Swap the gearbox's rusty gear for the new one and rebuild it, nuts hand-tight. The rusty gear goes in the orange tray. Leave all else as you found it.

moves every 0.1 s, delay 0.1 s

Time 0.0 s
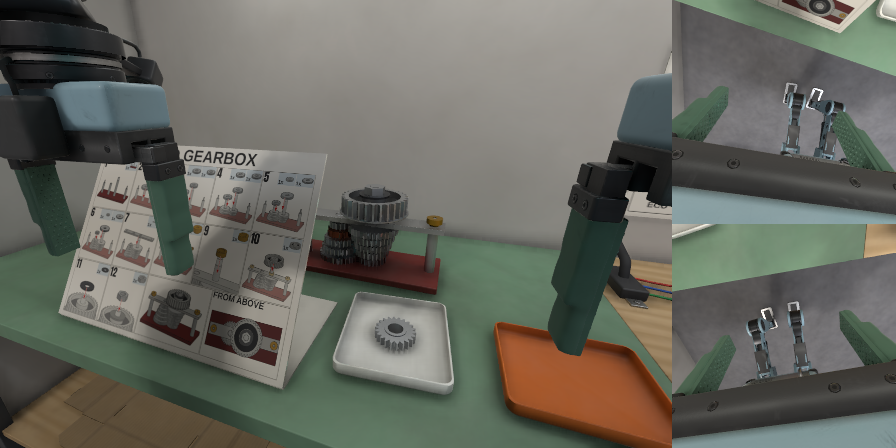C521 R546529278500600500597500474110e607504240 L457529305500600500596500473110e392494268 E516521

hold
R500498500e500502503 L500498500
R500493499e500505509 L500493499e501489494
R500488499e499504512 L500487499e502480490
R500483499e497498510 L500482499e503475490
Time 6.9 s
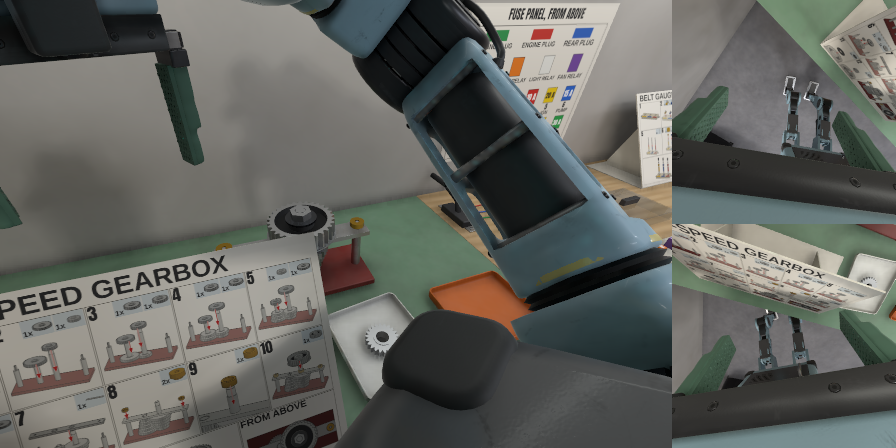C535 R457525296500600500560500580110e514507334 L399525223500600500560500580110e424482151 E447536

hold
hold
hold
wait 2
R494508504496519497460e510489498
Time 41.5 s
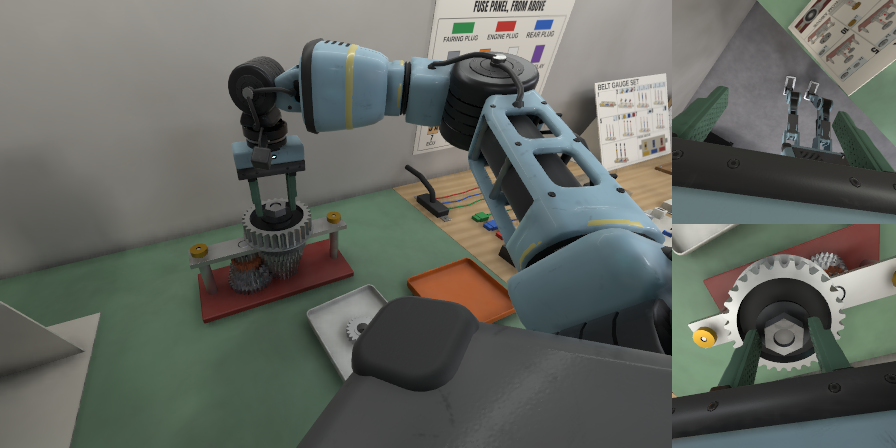C535 R472579370500600501400500496050e548525352 L399525221500600500559500581110e425482150 E446536

R500500500500553501500e501493498
R500500500500553500500
R500499500500553500500
R500500500500549500500
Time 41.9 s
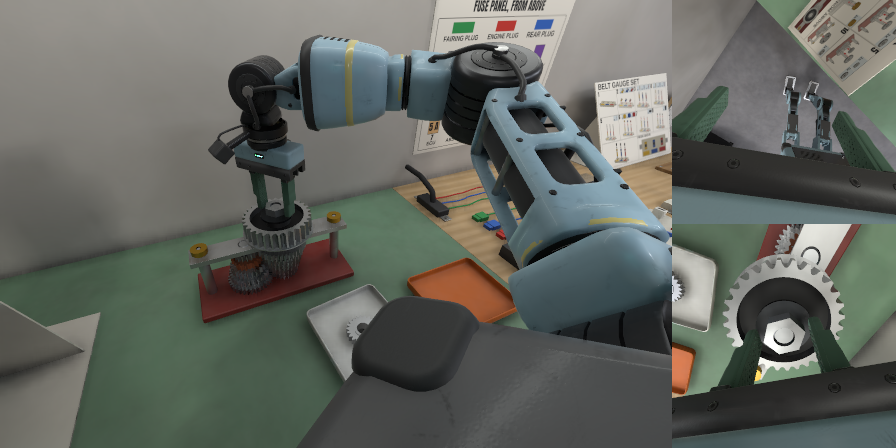C535 R472578370500600501428499569050e548523351 L399525221500600500559500581110e425482150 E446536

R500500500500530500500
R500500500500511500500
hold
R500500500500499501460
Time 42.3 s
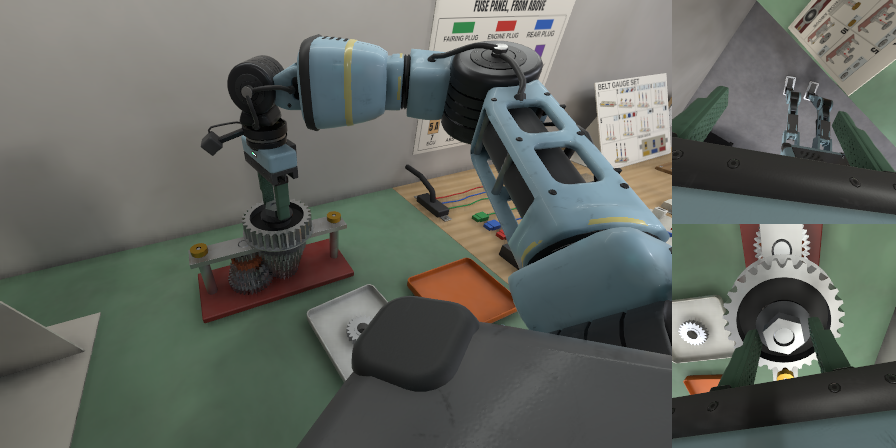C535 R472579370500600501441499581050e548523351 L399525221500600500559500581110e425482150 E446536

R500500500500499501460
R500500500500500500460
R500500500500500500464
R500500500500496500500
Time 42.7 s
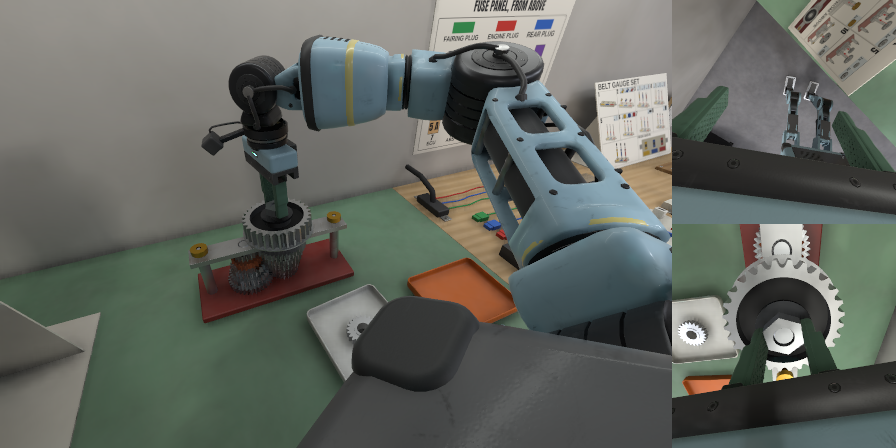C535 R472579370499600501441498581035e548523351 L399525221500600500559500581110e425482149 E446536

R500500500500478499500
R500500500500458499500
R500500500500449499500e499500500
R500500500500447499500
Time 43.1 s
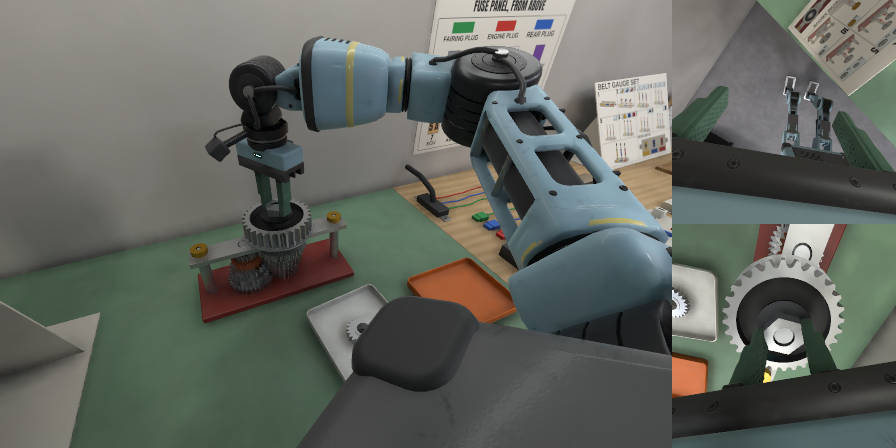C535 R472579370499600501405499531035e548524351 L399525221500600500559500581110e425482150 E446536

R500500500500447499500
R500500500501447499500
R500500500501447499500
R500500500501447499500e499500500
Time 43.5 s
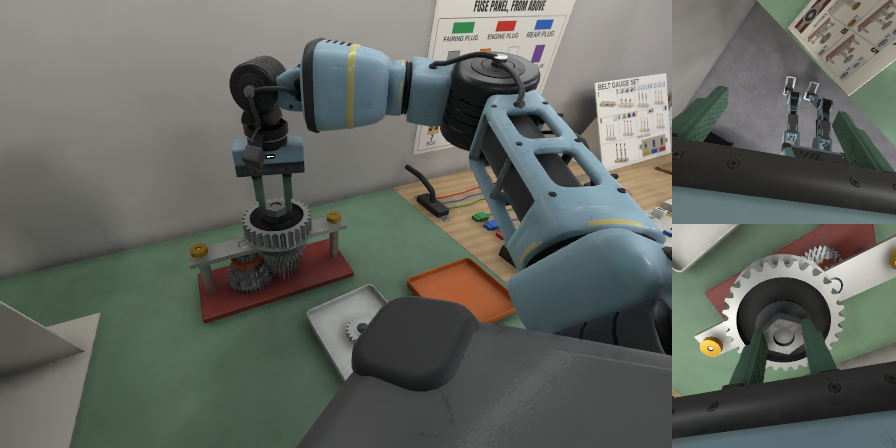C535 R472579370499600500408499461035e548526352 L399525221500600500559500581110e425482149 E446536

R500500500501447499500
R500500500501447499500
R500500500501447499500
R500500500501447499500
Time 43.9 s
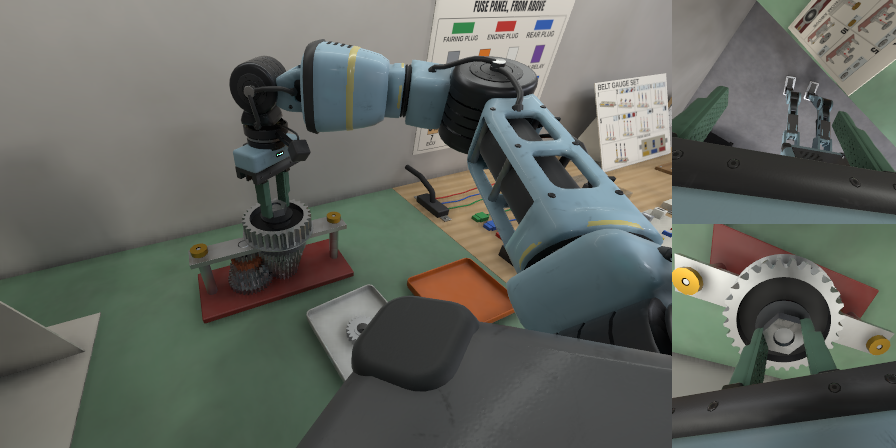C535 R472579370499600500473499404035e548528352 L399525221500600500559500581110e425482149 E446536

R500500500502447499500e499500500
R500500500502447499500
R500499500502447499500
R500499500501447500500
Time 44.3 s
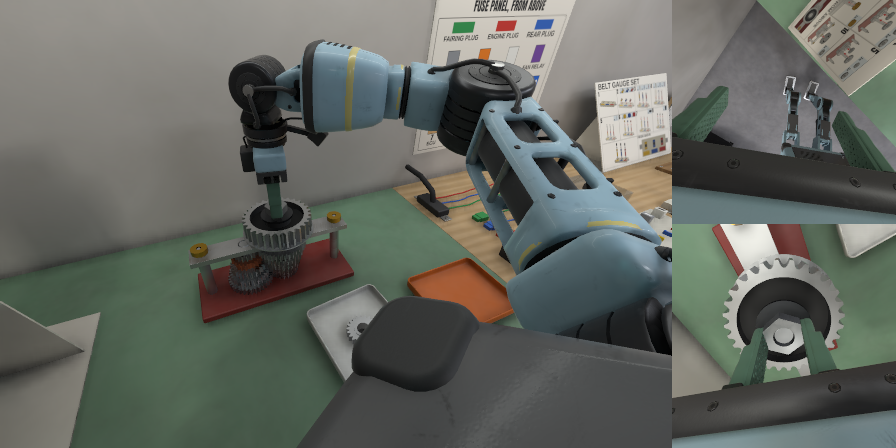C535 R472578370500600500551500414035e548528352 L399525221500600500559500581110e425482149 E446536

R500499500501447500500e501500500
R500499500501447500500
R500499500501447500500
R500499500501447500500
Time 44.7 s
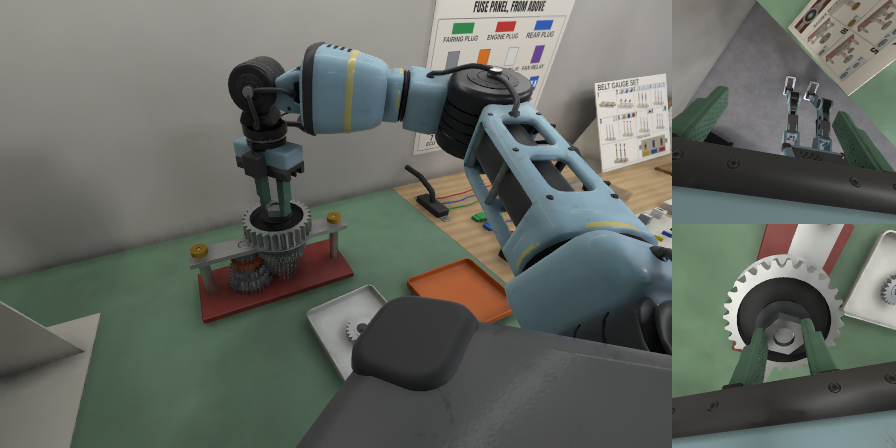C535 R472579370500600500595500468035e548530353 L399525221500600500559500581110e425482150 E446536

R500499501501447500500e501501500
R500499501501447500500
R500499501501447500500
R500499500501447500500
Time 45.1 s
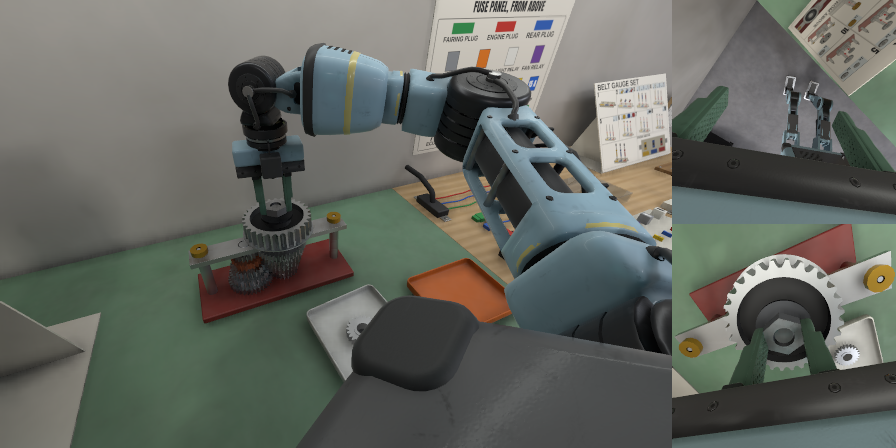C535 R472579370500600500584500555035e548531353 L399525221500600500559500581110e425482150 E446536

R500499500501447500500e500500500
R500499500501451500500
R500499500501470500500
R500499500501489500500
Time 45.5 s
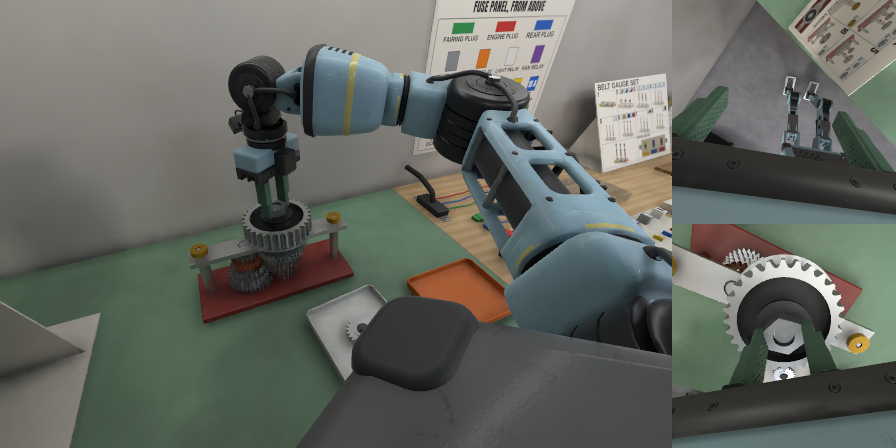C535 R472579370500600500542500591035e548532353 L399525221500600500559500581110e425482149 E446536

hold
hold
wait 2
R500500500501500500515
hold
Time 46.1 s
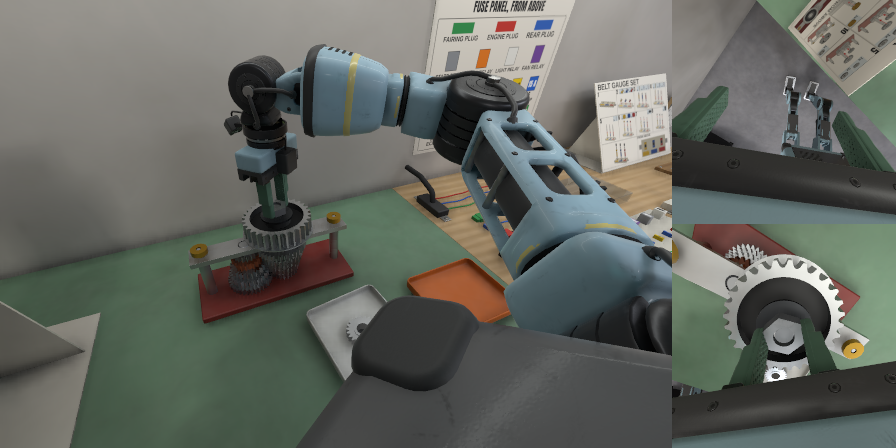C535 R472579370500600500540500592043e548532353 L399525221500600500559500581110e425482150 E446536

hold
hold
hold
hold
R500500500500512500500
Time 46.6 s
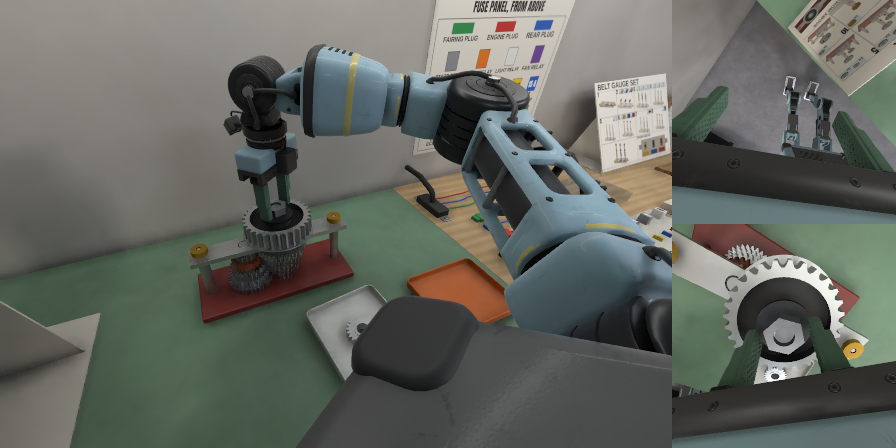C535 R472579370500600501540499592050e548532353 L399525221500600500559500581110e425482150 E446536

R500500500500534501500e500496499
R500500500500548501500
R500499500500552500500
R500499500500553500500
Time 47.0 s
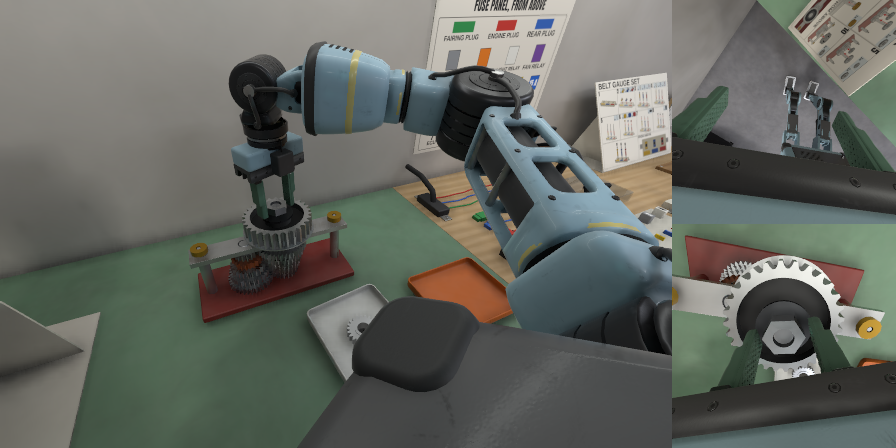C535 R472578370500600501581500559050e548530353 L399524221500600500559500581110e425482149 E446536

R500500500500553501500e501496499
R500500500500553501500
R500500500500553501500
R500500500500553501500
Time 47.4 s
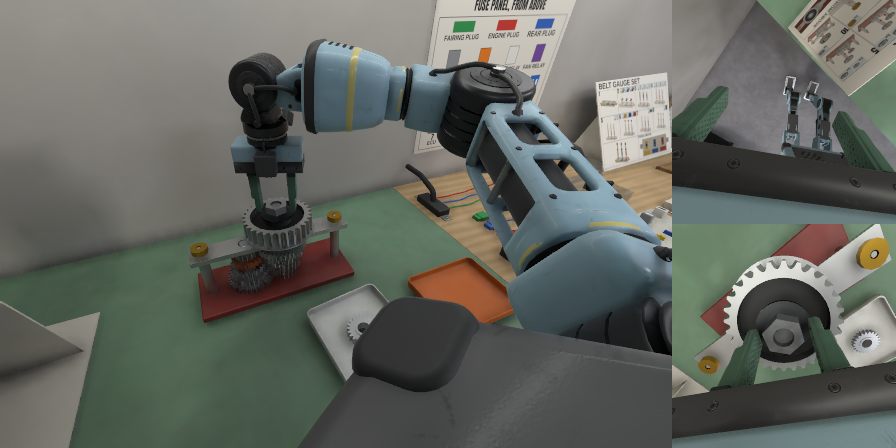C535 R472578370500600501596501472050e548529352 L399524221500600500559500581110e425482149 E446536

R500500500500553501500e501495499
R500500500500553500500
R499500500500553500500
R500502500499553501500
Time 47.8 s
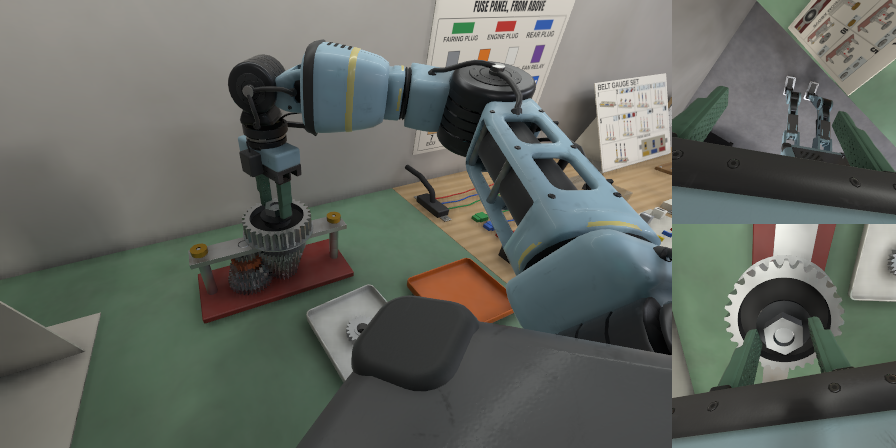C535 R472579370500600501555501417050e547528352 L399525222500600500559500581110e425482150 E446536

R500500500500553501500
R501499500500553500500e500496499
R500499500500553500500
R500500500500553501500
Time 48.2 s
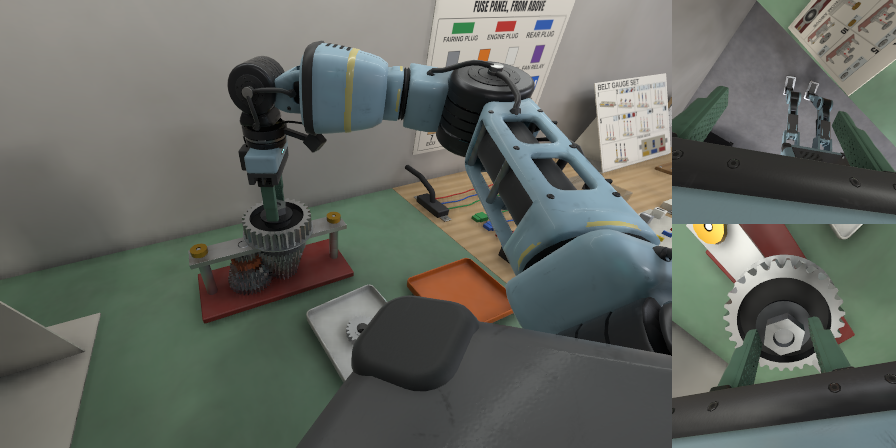C535 R472578370500600501478501403050e548527352 L399525221500600500559500581110e425482150 E446536

R500501500500552501500e500496499
R500500500500553501500
R500499500500553500500
R500499500500553500500e498495499
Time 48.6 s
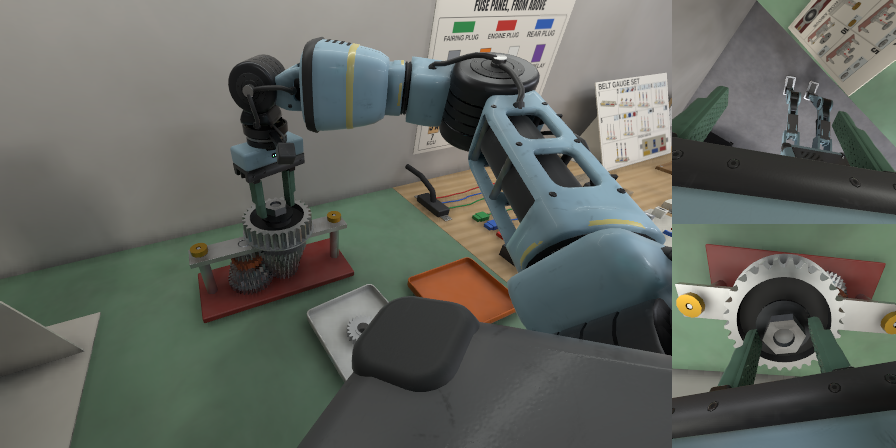C535 R472578370499600501414500449050e548526352 L399524221500600500559500581110e425482149 E446536

R500501500500553500500
R500500500500553501500
R500501500500553501500e500496499
R500500500500553501500
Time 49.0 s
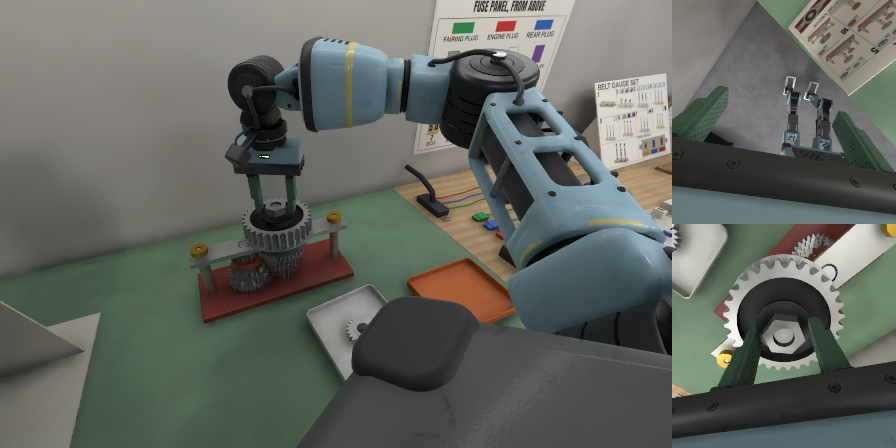C535 R472578370499600501403499526050e548524351 L399525221500600500559500581110e425482150 E446536

R500499500500553500500
R500500500499541500500
R500500500500519500500
hold
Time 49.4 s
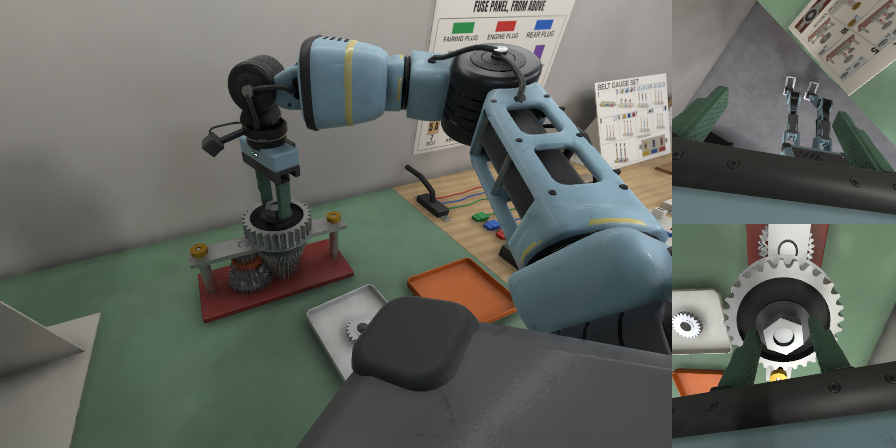C535 R472578370499600501440499580050e548524351 L399525221500600500559500581110e425482150 E446536

R500500500500500500500
R500500500500500500460
R500500500500500500460
R500500500500500500460
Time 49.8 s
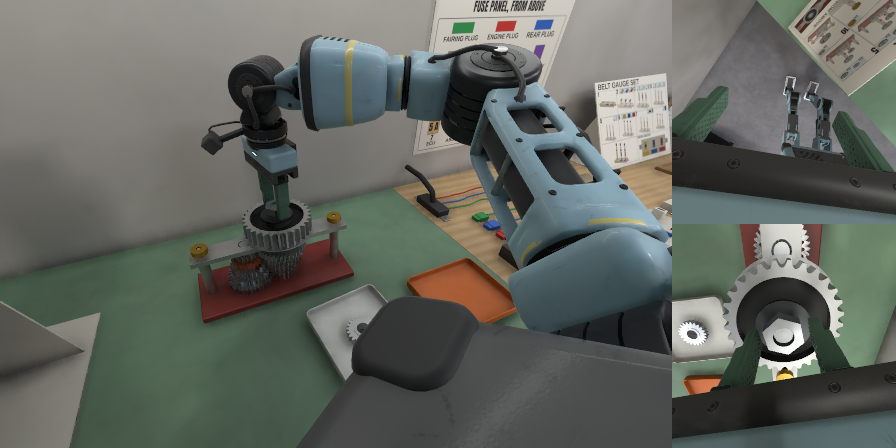C535 R472578370500600501441499581036e548524351 L399525221500600500559500581110e425482150 E446536

R500500500500500500490
R500500500500488500490
R500500500500467500490e499499500
R500500500500453500500
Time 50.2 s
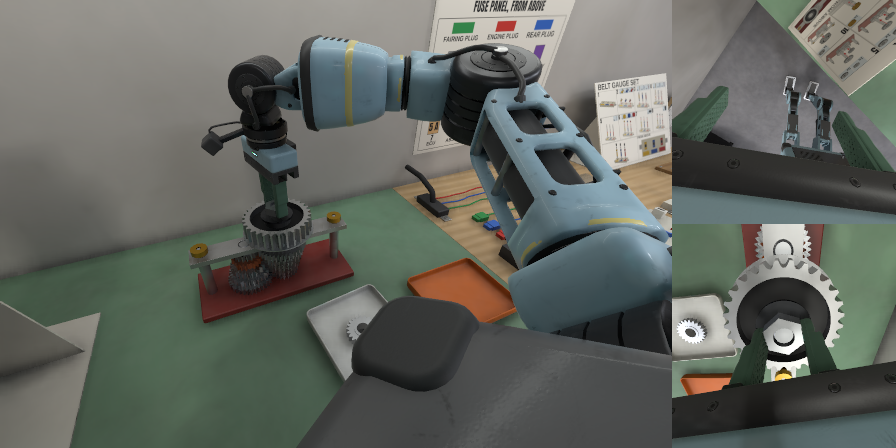C535 R472578370500600501430499572035e548523351 L399525221500600500559500581110e425482150 E446536

R500500500500449499500
R500500500500448499500
R500500500500448499500
R500500500500448499500e500501500
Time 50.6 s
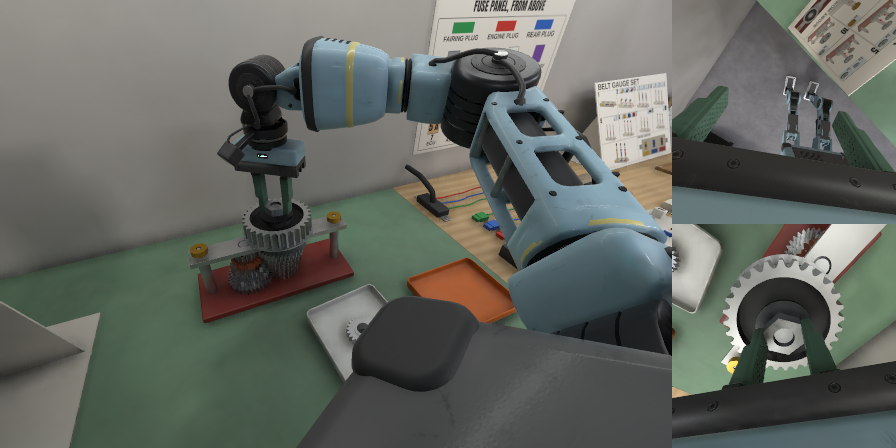C535 R472578370499600501400499493035e548526352 L399525221500600500559500581110e425482149 E446536

R500500500501449499500
R500500500501449499500
R500500500501448499500
R500500500501448499500e499500500
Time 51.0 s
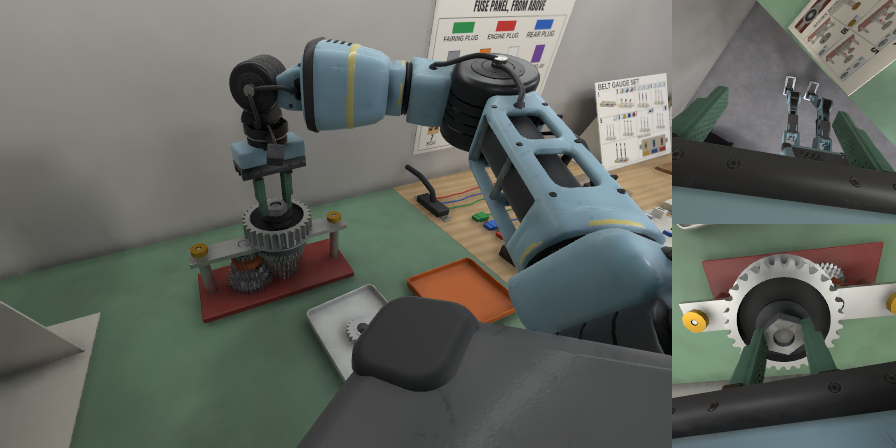C535 R472578370499600500435499424035e548527352 L399525221500600500559500581110e425482149 E446536

R500500500501449499500
R500500500501448499500
R500500500502448499500
R500500500502448499500
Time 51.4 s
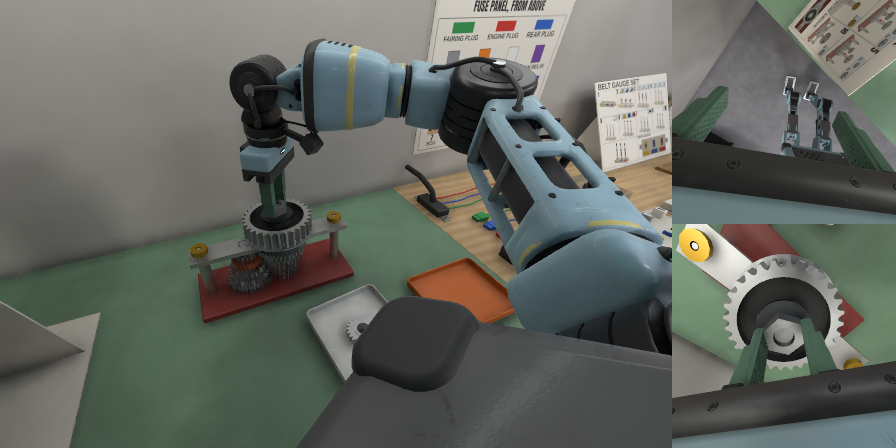C535 R472578370499600500507500400035e548528352 L399525221500600500559500581110e425482149 E446536

R500500500502448499500e498499500
R500500500502448499500
R500500500501449500500
R500500500501449500500
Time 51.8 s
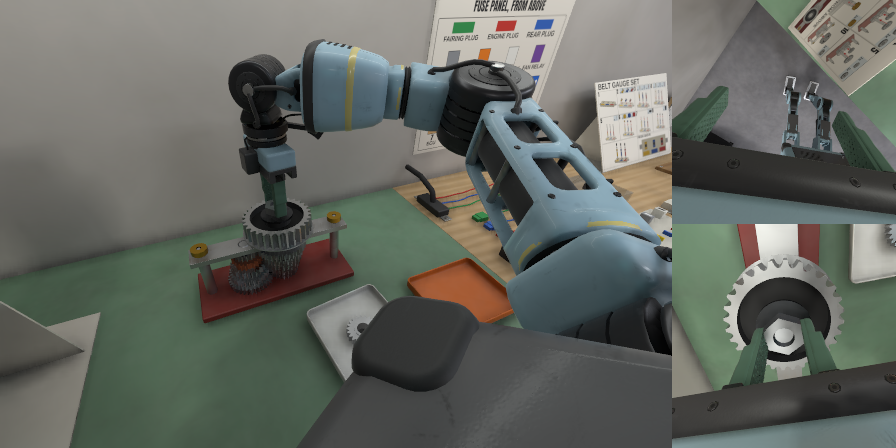C535 R472578370500600500569500428035e548529352 L399525221500600500559500581110e425482149 E446536

R500500500501448500500e500500500
R500500500501448500500
R500500500501448500500
R500500500501448500500
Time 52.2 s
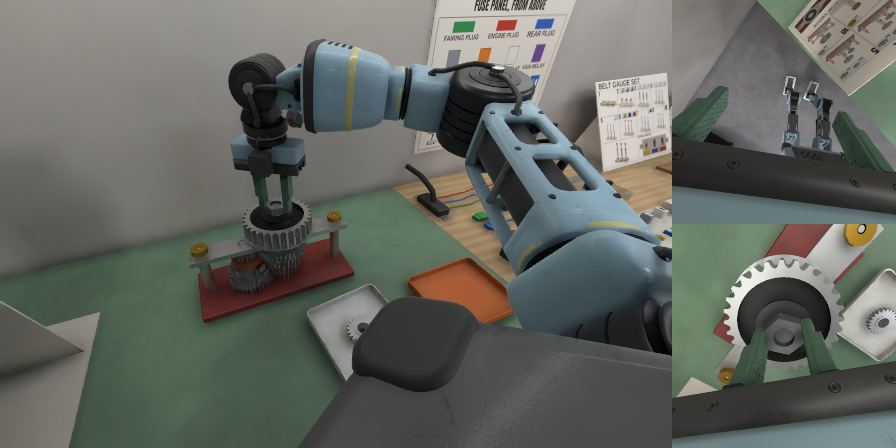C535 R472578370500600500600500507035e548529352 L399524221500600500559500581110e425482149 E446536

R500499500501448500500
R500499500501448500500e500499500
R500500500501449500500
R500499500501461500500
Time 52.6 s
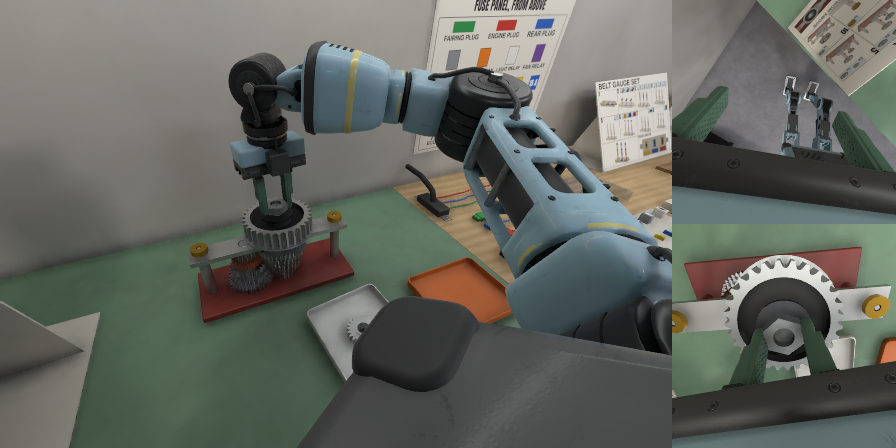C535 R472578370499600501565500576035e548531353 L399525222500600500559500581110e425482150 E446536

R500498500500481499500
hold
R500498500
hold
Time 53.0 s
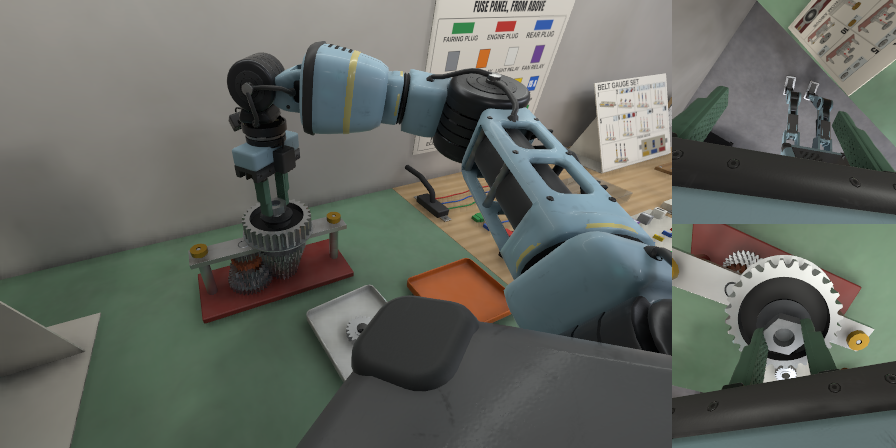C535 R472577370500600501551499586035e548531353 L399525221500600500559500581110e425482150 E446536

hold
hold
R500493500
R498487498
R491487487500503500500
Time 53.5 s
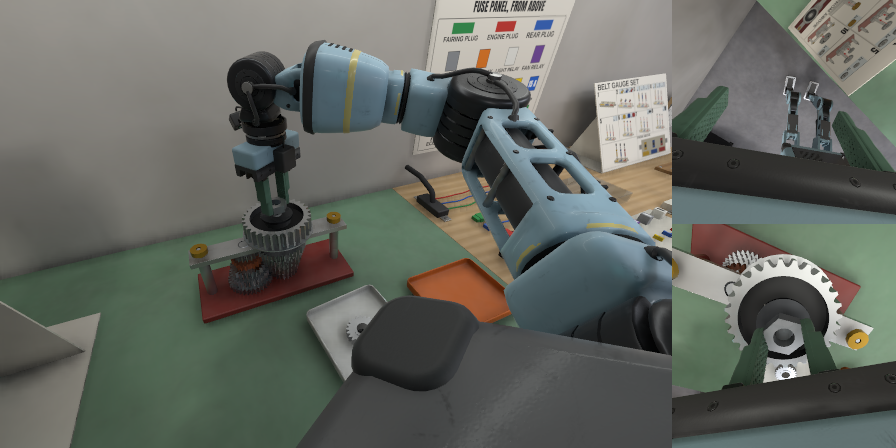C535 R472575370500600501551499586035e547530353 L399525221500600500559500581110e425482149 E446536

R482492475500506500500
R476502466500508500500e482494498
R472512460500509500500e478494497
R471518460500509501500
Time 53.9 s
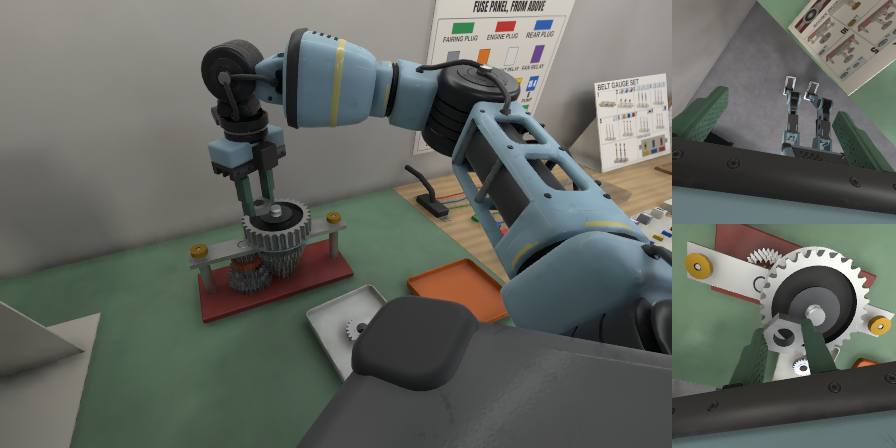C535 R462575356500600501561499579035e540527352 L399525222500600500559500581110e425482150 E446536

R473522461500508501500
R474525463499508501500
R475530465499508500500
R476533466500508500500
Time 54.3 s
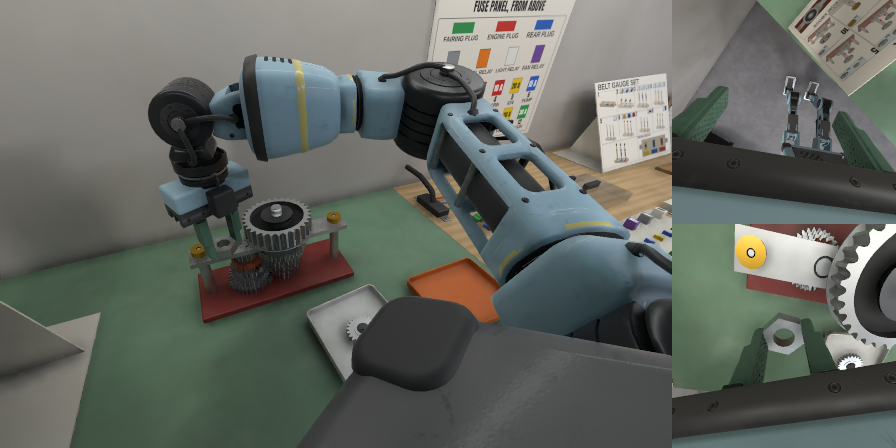C535 R452585341500600501570500572035e528530350 L399525221500600500559500581110e425482150 E446536

R477533467500507501500e471507493
R477533467500507501500
R477532467500508500500
R476533466500508500500
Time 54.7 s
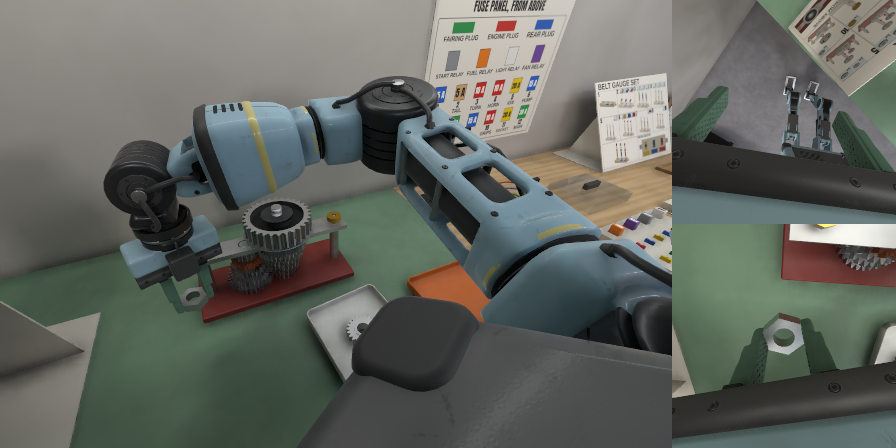C535 R442600326500600501577500563035e514534346 L399525221500600500559500581110e425482150 E446536

R477534467500507501500
R480536471500506501500
R483536477500505501500
R490527487500503500500
